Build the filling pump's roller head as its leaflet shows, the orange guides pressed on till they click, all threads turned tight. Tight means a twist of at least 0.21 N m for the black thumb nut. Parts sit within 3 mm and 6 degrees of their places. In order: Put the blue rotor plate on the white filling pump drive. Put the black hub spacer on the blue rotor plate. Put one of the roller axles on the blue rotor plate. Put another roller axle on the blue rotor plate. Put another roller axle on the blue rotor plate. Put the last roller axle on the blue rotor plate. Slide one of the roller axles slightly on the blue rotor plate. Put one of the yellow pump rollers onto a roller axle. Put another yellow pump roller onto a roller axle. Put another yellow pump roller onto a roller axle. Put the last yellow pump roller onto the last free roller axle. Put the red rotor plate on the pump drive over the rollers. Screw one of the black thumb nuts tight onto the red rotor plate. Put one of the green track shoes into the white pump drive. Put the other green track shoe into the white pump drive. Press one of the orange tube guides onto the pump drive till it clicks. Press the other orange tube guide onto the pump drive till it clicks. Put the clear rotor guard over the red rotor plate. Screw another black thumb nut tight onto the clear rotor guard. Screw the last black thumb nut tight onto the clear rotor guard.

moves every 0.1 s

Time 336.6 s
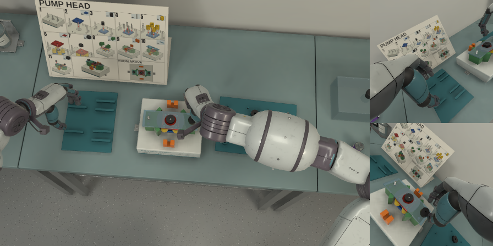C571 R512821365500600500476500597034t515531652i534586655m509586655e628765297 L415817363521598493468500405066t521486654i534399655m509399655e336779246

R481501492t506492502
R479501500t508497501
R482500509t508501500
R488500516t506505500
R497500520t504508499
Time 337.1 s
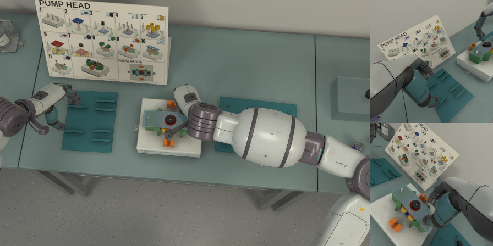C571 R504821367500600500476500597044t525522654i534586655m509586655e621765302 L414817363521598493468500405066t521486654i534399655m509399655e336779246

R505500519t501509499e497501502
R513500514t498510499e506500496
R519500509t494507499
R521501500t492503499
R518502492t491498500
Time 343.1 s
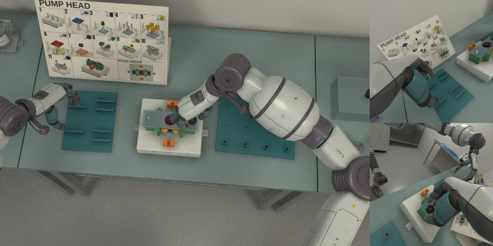C571 R511822360500600500406500466036t521529654i534586655m508586655e621787306 L415817363521598493468500405066t521486654i534399655m509399655e336780246

R500500500500500500500
Rt500502500i500499500m501499500
Rt500506500i500495500m501495500
R500501500
Rt500506500i500495500m500494500
Rt500505500i500495500m500494500
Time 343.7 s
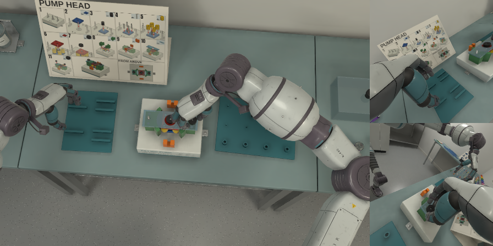C571 R511822360500600500406500466027t521535654i534582655m509581655e621787306 L415817363521598493468500405066t521486654i534399655m509399655e336780246

Rt500500499i500495500m500494500
Ri500495500m500494500
Ri500495500m500499499
Rt501511498i499496499m499495498
Rt502525493i498492496m499490495
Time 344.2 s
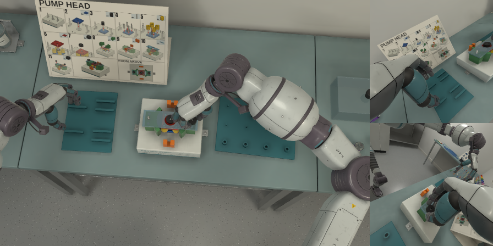C571 R510822360500600500406500466021t521535653i534576655m509576655e621787306 L415817363521598493468500405066t521486654i534399655m509399655e336780246

R500500500500501500500t503530490i498489495m499487494
R500500500500513500500t503524492i499490496m499489495
R499500500500530500500t503525493i498489497m499488495e523489483
R500500500500540500500t503525492
R500499500500543501500
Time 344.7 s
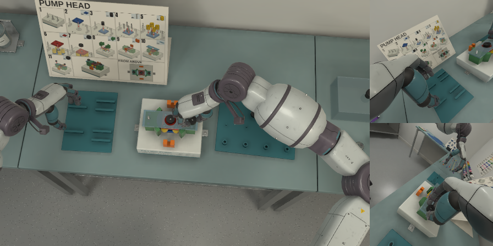C571 R511822360501600500400501499018t521538653i533576654m509576655e628783301 L415817363521598493468500405066t521486654i534399655m509399655e336779246

R500500500500542501500e520475480
R500500500501541501500t505528491i498488496m499486494
R500500500501539501500t505523493i499491497m499487495
R500500501500539501500t505526491i499489496m499486494e503474491
R500501501500539500500t507530489i498488495m499483492e497486499
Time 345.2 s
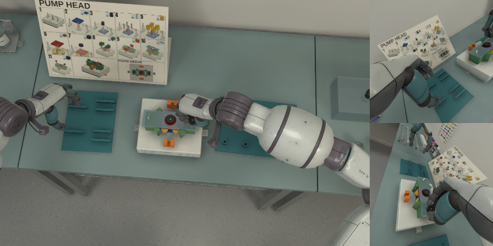C571 R511822360500600500423500564017t518539653i534574654m509577655e634770294 L415817363521597493468500405066t521486654i534399655m509399655e336779246

R500500501500539500500t509531488i497488495m499482491
R500500501500537500500t509524492i497491497m499486494
R500500501500535499500t511525492m499485494
R501500501500534499500t512529490i498489496m499484493
R501500501500532499500t513531488i497487495m500483492
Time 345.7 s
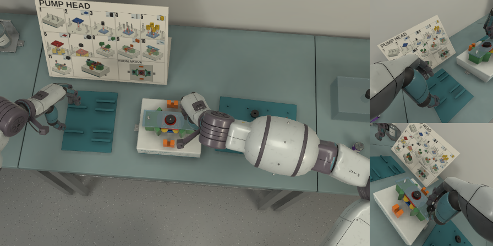C571 R510822360500600499476500597014t516540652i534573654m508576655e628765297 L415817363521598493468500405066t521486654i534399655m509399655e336780246

R501500501500530499500
R501500501500528499500
R501500501500525499500t514530489e477486511
R501500501500517499500
Rt516531488
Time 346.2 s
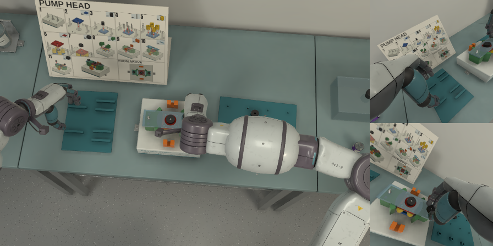C571 R510822360499600500516500599014t515540652i534573653m510577655e618760303 L414817363521598493468500405066t521486654i534399655m509399655e336779246

R502500500500503499500
hold
Rt518531488m498482491
R502500500499503500500
R502500500499507500500
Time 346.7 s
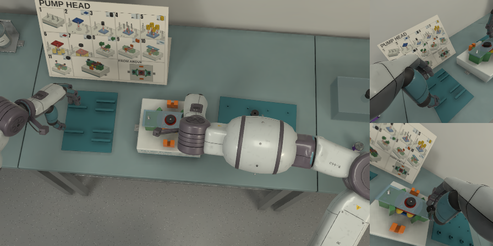C571 R510822360500600500520500598014t516540652i534573653m509577654e617759303 L414817363521597493468500405066t521486654i534399655m509399655e336779246

R502500500499513500500
R502500500500522500500t518532487
R502500500500530500500e472493513
R502500500499534499500
R502500500499533499500t518532487m498481491e467489512
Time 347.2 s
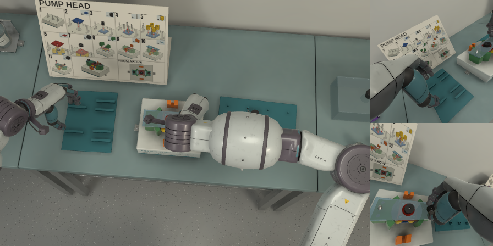C571 R510822360499600501555500584015t517540652i534573653m509577655e607758308 L414817363521598493468500405066t521486654i534399655m509399655e336779246

R502500500499528499500e470483507
R503500499499522499500e476481503
R503500499499513499500
Rt520532487
R503500499499503500500
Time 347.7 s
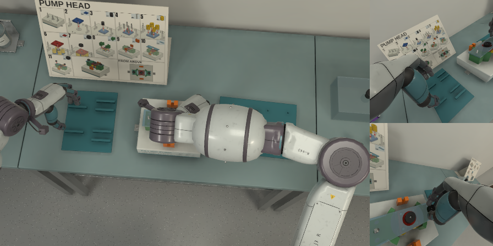C571 R510822361500600501576500565015t517540652i534573653m508577655e598752310 L414817363521597493468500405066t521486654i534399655m509399655e336779246

hold
Rt515529490m500482492
Rt509514497i498495498m500492497
Rt491497500i501501500m500501500
R504499497t491497500i501502500
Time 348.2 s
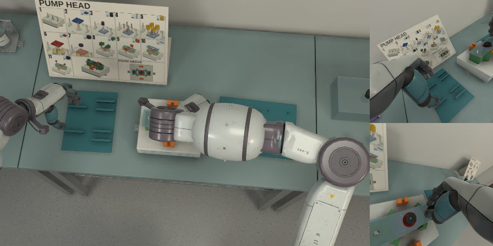C571 R510822361500600500577500564015t526539653i535572653m508578655e598752310 L414817364521597493468500405066t521486654i534399655m509399655e336779246

Rt491497500i501503501m500501500
Rt492500499i500502500m500501500
Rt493501499i500502500m500503500
R500501499t495498499i499506500m500506500
Rt500494499i500511500m501508500
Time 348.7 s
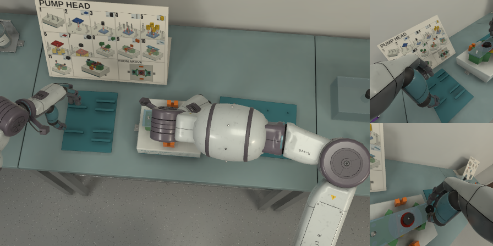C571 R511822360500600500578500563026t516534653i535578654m508582655e598752310 L415817363521598493468500405066t521486654i534399655m509399655e336779246

Rt503493500i499510501m501505500
Rt504496501i499506501
Rt503499501
R499501499
Rt501501500
hold
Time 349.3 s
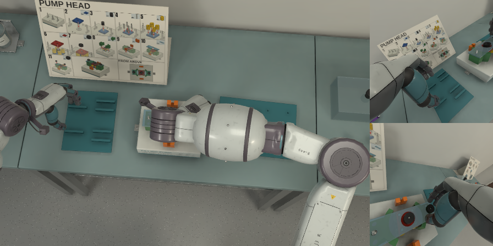C571 R511822360500600500577500563037t521529653i534586655m509586655e598752310 L415817363521598493468500405066t521486654i534399655m509399655e336779246

hold
R500491500
R500483500e501489495
R502481501500497500500
R506486502500493500500
R513494505500487500500
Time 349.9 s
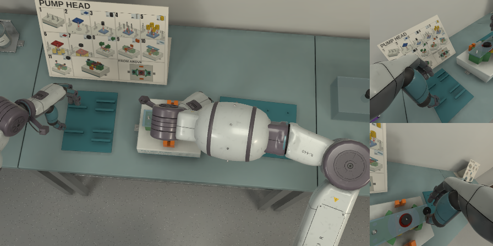C571 R511816360500600500575500567037t521529653i534586655m509586655e600749308 L414817363521597493468500405066t521486654i534399655m509399655e336780246

R519500507500481500500
R524506509500473500500e542509482
R526508509500468501500e552513476
R527509509501465501500e553519474
R526509509501465501500e552523473
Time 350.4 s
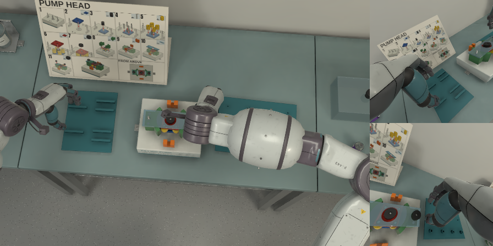C571 R523818365501600499537500593037t521529653i534586655m509586655e621754298 L415817363521597493468500405066t521486654i534399655m509399655e336780246

R524509509501465501500e549525472
R523509509500465501500e544524472
R523510508500465501500e540527473
R523508508500465502500e535525474
R522508508500465502500e530525477
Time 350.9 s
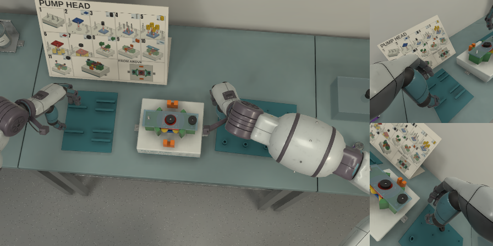C571 R534823369502600499476501597037t521529653i534586655m509586655e641766286 L415817363521597493468500405066t521486654i534399655m509399655e336780246

R522508509501465501500e524523481
R522509508500465501500e518522486
R521508509500466501500
R521508509500467501500
R522509509500467501500
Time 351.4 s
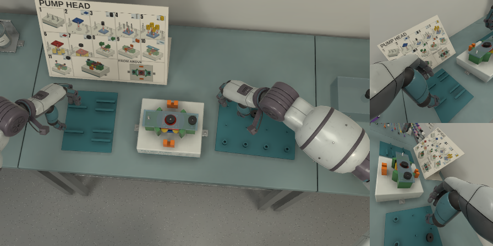C571 R545827373501600501425500567037t521529653i534586655m509586655e649776280 L415817363521598493468500405066t521486654i534399655m509399655e336779246

R523509509499466501500
R524510509499465501500e493521512
R524510510499466500500e490517514
R524510510499467500500e485514519
R522509509499471500500e485513518
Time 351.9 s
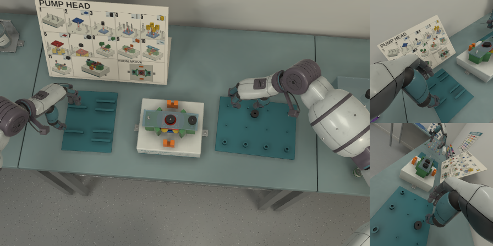C571 R557831377500600501401500514037t521529653i534586655m509586655e646787285 L415817363521598493468500405066t521486654i534399655m509399655e336780246

R520508508499476499500e486508515
R516507506499483499500
R511504504499488499500
R505503502
R501501501
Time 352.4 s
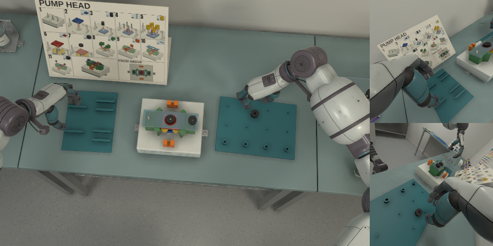C571 R564834380499600500401499485037t521529653i534586655m509586655e641790290 L415817363521598493468500405066t521486654i534399655m509399655e336779246

R500500500500499499500
hold
R500500500500500500500
hold
hold
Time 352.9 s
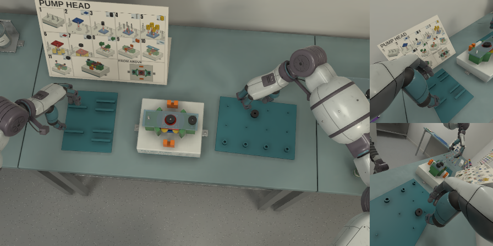C571 R564834380500600500401500485037t521529653i534586655m509586655e641790291 L415817363521598493468500405066t521486654i534399655m509399655e336779246

hold
hold
R501500500
hold
R501500501
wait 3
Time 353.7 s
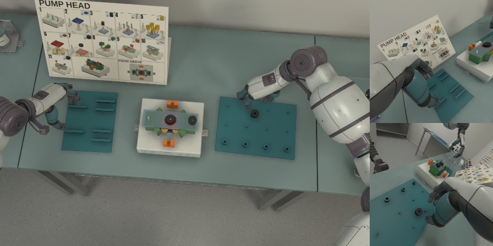C571 R564834380500600500401500485037t521529653i534586655m509586655e641790291 L415817363521598493468500405066t521486654i534399655m509399655e336779246

R500507495
R501514491
R502523489e509508491
R501526490e508508492
R501526493
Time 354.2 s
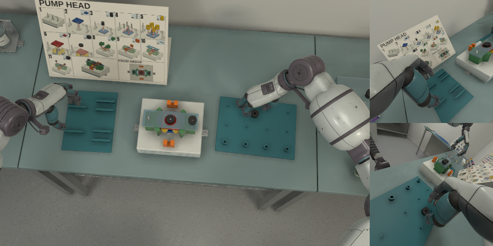C571 R565844376500600500401500485037t521529653i534586655m509586655e644793288 L415817363521598493468500405066t521486654i534399655m509399655e336779246

R501522496
R500516499
R500511500
R500505500
hold
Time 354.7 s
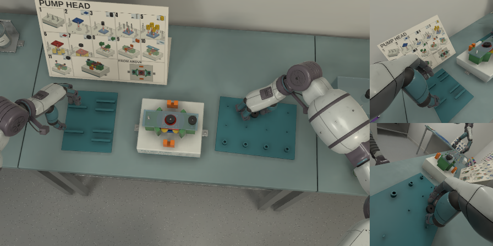C571 R565850376500600500401500485037t521529653i534586655m509586655e645797287 L415817363521598493468500405066t521486654i534399655m509399655e336780246

R500500500
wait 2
Rt501504500i500496500m500496500
Rt501505500i500495500m500495500
Rt500505500i500495500m500495500
Rt500504500i500495500m500495500
